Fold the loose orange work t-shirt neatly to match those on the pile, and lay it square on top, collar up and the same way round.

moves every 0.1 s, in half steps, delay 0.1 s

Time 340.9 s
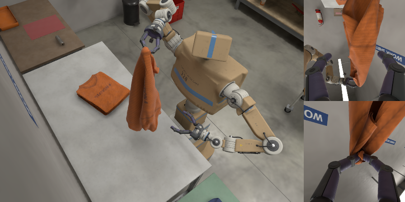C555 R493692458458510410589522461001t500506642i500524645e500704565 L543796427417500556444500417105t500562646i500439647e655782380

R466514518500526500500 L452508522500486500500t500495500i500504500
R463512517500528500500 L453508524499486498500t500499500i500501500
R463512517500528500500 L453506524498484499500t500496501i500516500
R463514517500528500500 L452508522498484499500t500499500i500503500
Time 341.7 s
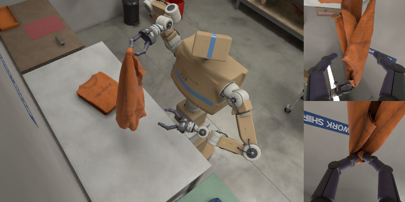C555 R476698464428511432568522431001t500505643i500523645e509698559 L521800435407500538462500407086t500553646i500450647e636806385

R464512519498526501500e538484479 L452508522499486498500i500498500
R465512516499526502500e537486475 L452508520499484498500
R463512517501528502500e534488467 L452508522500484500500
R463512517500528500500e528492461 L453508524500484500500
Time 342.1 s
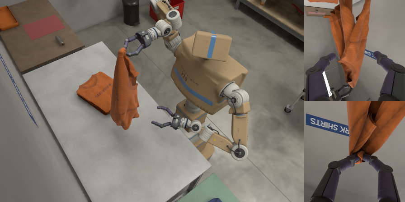C555 R468701467416510447554523419001t500505643i500523645e517695554 L510803439404500528472500404089t500553646i500447647e624816392

R465512514500526500500e526494459 L454508521500486500500
R470510513500522500500e521496465 L464506519500488500500
R480506510500516500500e518498474 L475502513500492500500
R492502509 L488500510500494500500
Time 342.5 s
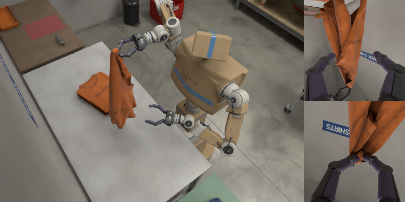C555 R460704470408510463538522410001t500505643i500523645e521694548 L501805442402500518482500402089t500553646i500447647e616823401

L497498505
hold
hold
hold
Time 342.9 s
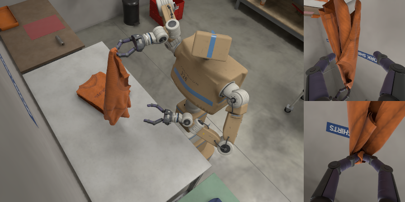C555 R459705471407510464537522410001t500505643i500523645e522694547 L500805443401500517483500401089t500553646i500447647e615824402

hold
hold
hold
hold
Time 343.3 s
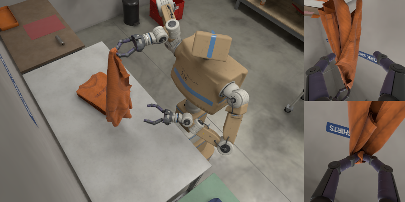C555 R459705470407510464537522410001t500505643i500523645e522694547 L500805443401500517483500401089t500553646i500447647e615824402

hold
hold
hold
hold
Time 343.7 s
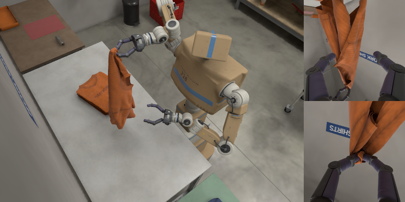C555 R459705470407510464537522410001t500505643i500523645e522694547 L500805443401500517483500401089t500553646i500447647e615824402

hold
hold
hold
hold
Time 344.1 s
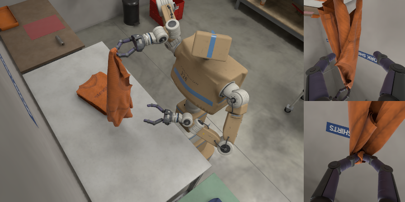C555 R459705470407510464537522410001t500505643i500523645e522694547 L500805443401500517483500401089t500553646i500447647e615824402

hold
hold
hold
hold
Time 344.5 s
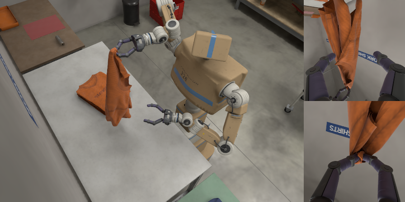C555 R459705470407510464537522410001t500505643i500523645e522694547 L500805443401500517483500401089t500553646i500447647e615824402

hold
hold
hold
hold
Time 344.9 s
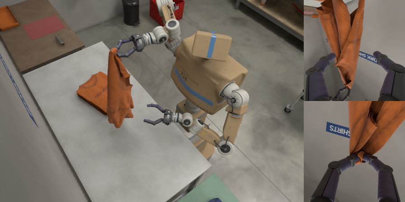C555 R459705470407510464537522410001t500505643i500523645e522694547 L500805443401500517483500401089t500553646i500447647e615824402

hold
hold
hold
hold
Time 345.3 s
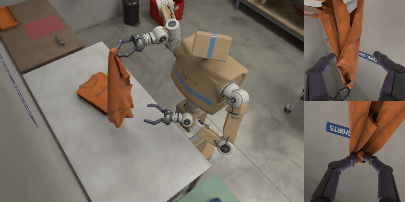C555 R459705470407510464537522410001t500505643i500523645e522694547 L500805443401500517483500401089t500553646i500447647e615824402

hold
hold
hold
hold
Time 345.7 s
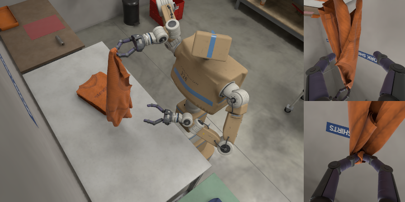C555 R459705470407510464537522410001t500505643i500523645e522694547 L500805443401500517483500401089t500553646i500447647e615824402

hold
hold
hold
hold
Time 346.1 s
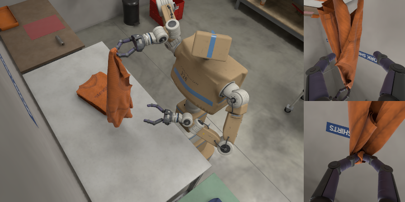C555 R459705470407510464537522410001t500505643i500523645e522694547 L500805443401500517483500401089t500553646i500447647e615824402

hold
hold
hold
hold
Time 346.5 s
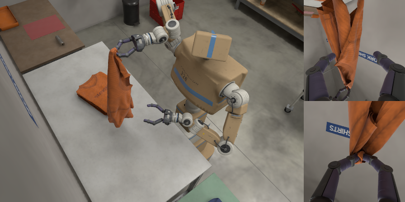C555 R459705470407510464537522410001t500505643i500523645e522694547 L500805443401500517483500401089t500553646i500447647e615824402

hold
hold
hold
hold
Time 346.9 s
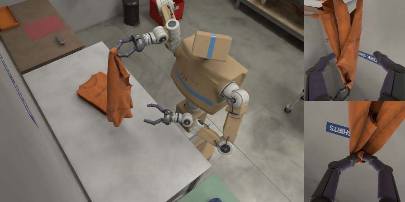C555 R459705470407510464537522410001t500505643i500523645e522694547 L500805443401500517483500401089t500553646i500447647e615824402

hold
L493498506t500492500i500507500
L485498513498498501500t500487500i500512500
L473498520498496501500i500512500
L465498522499494498500i500510500
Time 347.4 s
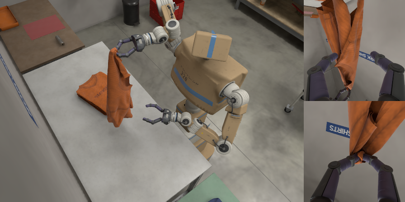C555 R460705470407510464537523410001t500505643i500523645e522694547 L497805445401500516484500401068t500542646i500457647e612825405

L463496523499494498500t500497500i500505500
L461496524500494500500t500497500i500504500
L461496524500494500500t500493499i500511499
L460498522500494500500t500499500i500501500
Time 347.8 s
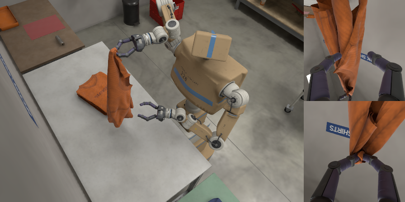C555 R459705470407510464537522410001t500505643i500523645e522694547 L487805450401500511489500401052t500536646i500467646e603827413

L459498518500492500500
L459498516500492500500t500502500
L460498513
L459496510
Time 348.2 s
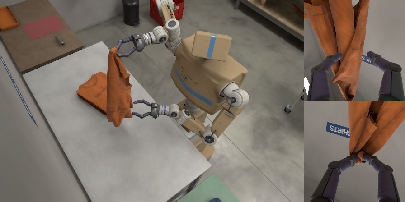C555 R459705471407510464537522410001t500505643i500523645e522694547 L479805452400500507493500400057t500538646i500463647e594827420

L458496506
L459496503
L469498501
L479498498
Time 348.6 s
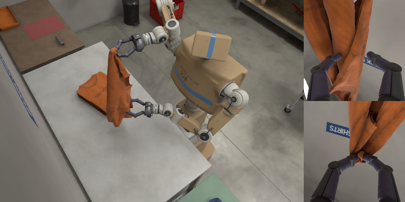C555 R459705471407510464537522410001t500505643i500523645e522694547 L470805453400500507493500400058t500538646i500463647e587824423

L489496499
hold
hold
hold
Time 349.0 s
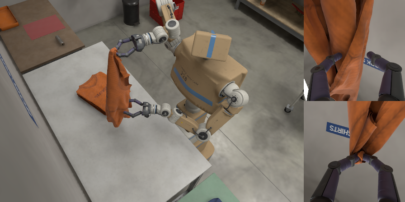C555 R459705471407510464537522410001t500505643i500523645e522694547 L468805453400500507493500400058t500538646i500463647e586824423

hold
L504498499
hold
L504498499
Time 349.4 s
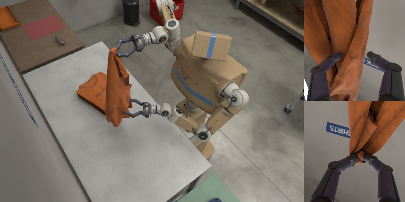C555 R459705471407510464537522410001t500505643i500523645e522694547 L468805452400500507493500400058t500538646i500463647e586824423

L504496499
hold
hold
hold
hold
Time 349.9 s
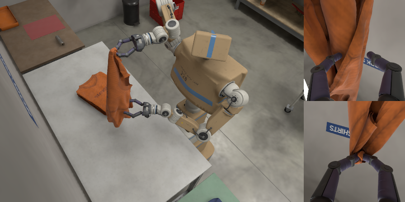C555 R459705471407510464537522410001t500505643i500523645e522694547 L468805452400500507493500400058t500538646i500463647e586824422

hold
hold
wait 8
L498498501t500495500i500505500
L496498501
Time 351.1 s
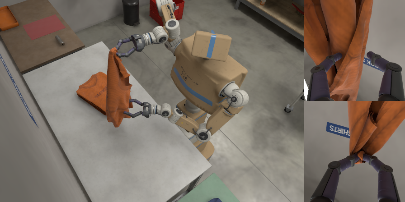C555 R459705471407510464537522410001t500505643i500523645e522694547 L468805452400500507493500400056t500537646i500464647e586824423

Lt500495500i500505500
L501496502t500496500i500505500
Lt500496500i500505500
Lt500496500i500505500
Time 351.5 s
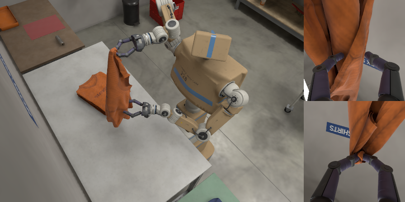C555 R459705471407510464537522410001t500505643i500523645e522694547 L467805452400500507493500400045t500531646i500469647e586823423

Lt500496500i500505500
Lt500496500i500505500
Lt500496500i500505500
Lt500496500i500505500
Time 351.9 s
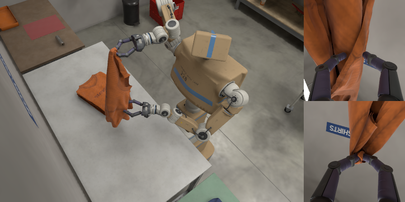C555 R459705471407510464537522410001t500505643i500523645e522694547 L467805452400500507493500400033t500525646i500476647e586823423

Lt500496500i500505500
Lt500496500i500505500
Lt500496500i500505500
Lt500496500i500505500
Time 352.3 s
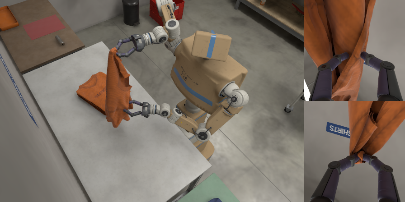C555 R459705471407510464537522410001t500505643i500523645e522694547 L467805452400500507493500400023t500521646i500481647e586823423

Lt500496500i500505500
Lt500496500i500505500
Lt500496500i500505500
Lt500496500i500505500
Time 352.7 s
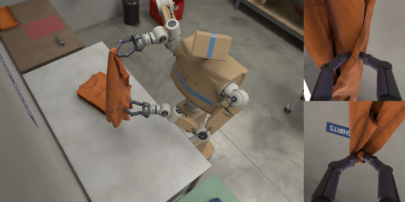C555 R459705471407510464537522410001t500505643i500523645e522694547 L467805452400500507493500400012t500515646i500487647e586823423

Lt500496500i500505500
Lt500496501i500506500
Lt500496500i500506499
Lt500495500i500506500
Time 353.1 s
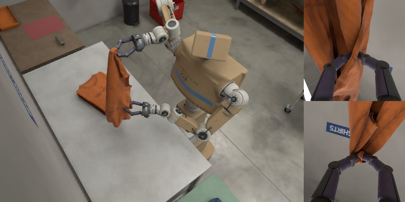C555 R459705471407510464537522410001t500505643i500523645e522694547 L467805452400500507493500400003t500512646i500492647e586823423

Lt500494499i500507499
Lt500493499
Lt500491496i500514494
Lt500478488i500532481
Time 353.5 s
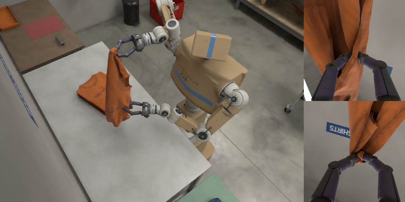C555 R459705471407510464537522410001t500505643i500523645e522694547 L467805452400500507493500400001t500510648i500492649e586823423

Lt500467479i500545465
Lt500465476i500548460
Lt500465476
Li500547461
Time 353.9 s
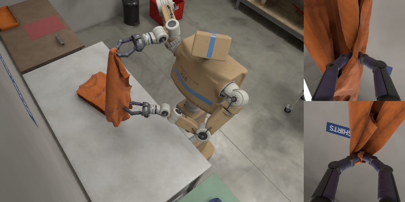C555 R459705471407510464537522410001t500505643i500523645e522694547 L467805452400500507493500400000t500510647i500493648e586823423

hold
hold
hold
hold
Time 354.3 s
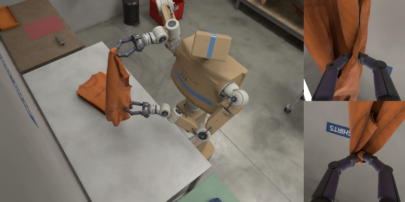C555 R459705471407510464537522410001t500505643i500523645e522694547 L467805452400500507493500400000t500510647i500493648e586823423

hold
hold
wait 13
L512488490502500499500
L523476479504502499500
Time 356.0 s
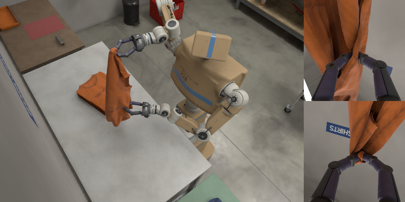C555 R459705471407510464537522410001t500505643i500523645e522694547 L469803451400501507493501400000t500510647i500493648e586823422

L534464467508504498500
L540454459511506495500
R506498500 L545450454513508494500
L545452454513508496500
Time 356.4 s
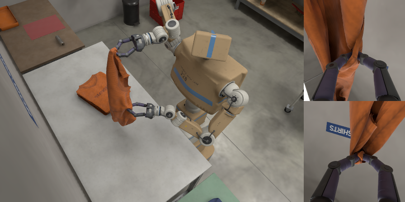C555 R459705471407510464538522410001t500505643i500523645e522694547 L476796444401503511489508401000t500510647i500493648e591822412

R505500503 L545450452513506496500
R505500503 L544450456511506495500
R505500503 L544450456513508494500
R504500501500502500500 L544446456513508494500
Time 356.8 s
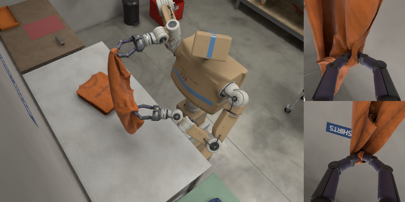C555 R460705471407510464538522410001t500505643i500523645e522694547 L485786434401505516485518403000t500510647i500493648e596816400

R506500500 L542446457513508494500
L542446457515508494500
R505502503 L544444458515508494500
R505502503 L543442461515508494500
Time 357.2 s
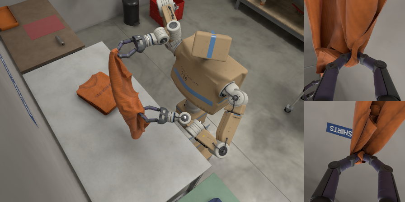C555 R461706470407510465537523410001t500505643i500523645e523694547 L495774423403507522481529406000t500510647i500493648e601804387

R507502502 L542440463515510494500
R506502500 L539440468517510493500
R504504501 L539436468517510493500
R505506503e507500496 L538432473519510493500
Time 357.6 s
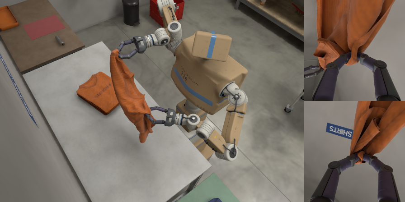C555 R462707469407510465537522410001t500505643i500523645e523694546 L503762416405508529477541412000t500510647i500493648e606792378

R505506503e510498497 L533432478519510493500
R507506502 L533426484519510493500
R507506502499498498500 L525426493521510492500
R506510500501496498500 L520424503522510490500
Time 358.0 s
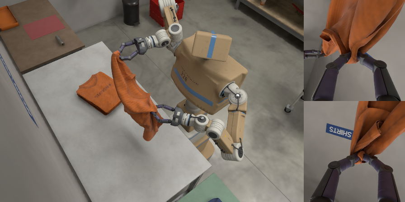C555 R463709469408511464538522410001t500505643i500523645e524693546 L510747412408509537474556421000t500509647i500493648e608781374

R506512500506492492500 L517424508523506485500
R506514500509488487500 L515426510524504481500
R508520500508484485500 L515428515525504478500
R510528497510484485500e483504513 L515426515527504478500e486418502
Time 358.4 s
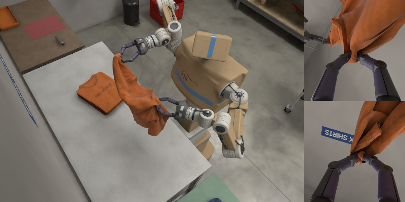C555 R464713468412520457546524415001t500505643i500523645e521694550 L513733414410514542479570432000t500509647i500493648e604766373

R511532495510484485500e475506515 L512428513525502478500e501416504
R512536492510484485500 L513428511525502478500e510412507
R510542493510484485500 L514428513525502478500e510416512
R512546490510484485500 L512428513525502478500e507422517
